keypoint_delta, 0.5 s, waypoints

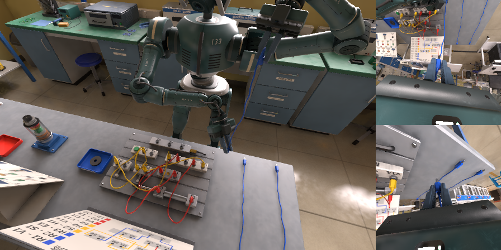R 176 613 417, 31 76 -58, 88 0 47, 13. L 208 227 459, -38 76 -53, 82 0 -58, 13. Base. Camera 710, 1 74 67, 100 -1 0

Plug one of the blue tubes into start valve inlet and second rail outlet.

R419443557466500496446500473 L438604505507503503525502484
